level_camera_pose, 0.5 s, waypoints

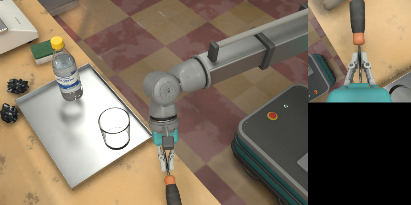R 32 743 376, 8 82 -57, -99 0 -14, 5. Camera 801, 0 79 61, 100 0 0
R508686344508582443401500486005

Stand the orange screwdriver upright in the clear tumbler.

R508654344508582443401500486000
